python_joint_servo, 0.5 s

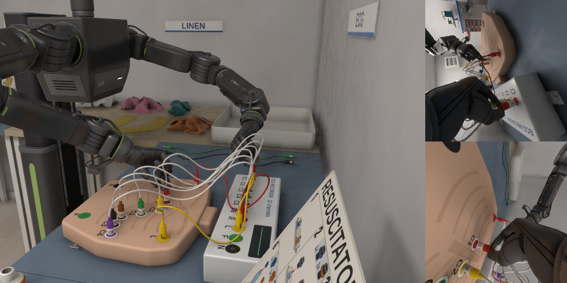R joints 65 90 -111 137 -23 -29 29, 391 -278 82, 70 -27 -66, 35 94 -2, 0, tips 12 30 104, 14 47 105, 5 36 61, -8 34 54, -18 33 49. L joints 75 6 -96 55 -42 43 39, 580 -143 102, 52 -57 -63, 77 63 6, 0, tips 12 -30 104, 13 -47 105, 6 -37 61, -8 -34 55, -18 -33 49. Torso joints 729. Base. Camera 662 -994 431, -21 93 -30, 98 22 0
right.servo_j([1.128, 1.574, -1.934, 2.399, -0.394, -0.498, 0.512])
right.gripper.move(0.000)
right.move_thumb(0.012, 0.030, 0.104)
right.move_index(0.014, 0.047, 0.105)
right.move_middle(0.005, 0.036, 0.061)
right.move_ring(-0.008, 0.034, 0.054)
right.move_little(-0.018, 0.033, 0.049)
left.servo_j([1.308, 0.104, -1.668, 0.962, -0.731, 0.744, 0.678])
left.gripper.move(0.000)
left.move_thumb(0.012, -0.030, 0.104)
left.move_index(0.013, -0.047, 0.105)
left.move_middle(0.006, -0.037, 0.061)
left.move_ring(-0.008, -0.034, 0.055)
left.move_little(-0.018, -0.033, 0.049)
torso.move(0.729)
base.move(0.000, 0.000, 0.000)

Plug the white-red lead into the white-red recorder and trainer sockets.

right.servo_j([1.128, 1.571, -1.934, 2.394, -0.391, -0.496, 0.511])
right.move_thumb(0.014, 0.040, 0.101)
right.move_index(0.015, 0.036, 0.101)
right.move_middle(0.005, 0.036, 0.057)
right.move_ring(-0.008, 0.034, 0.051)
right.move_little(-0.018, 0.033, 0.046)
left.servo_j([1.306, 0.100, -1.667, 0.951, -0.731, 0.750, 0.674])
left.move_thumb(0.015, -0.047, 0.098)
left.move_index(0.017, -0.030, 0.098)
left.move_middle(0.006, -0.037, 0.056)
left.move_ring(-0.008, -0.034, 0.051)
left.move_little(-0.017, -0.033, 0.046)
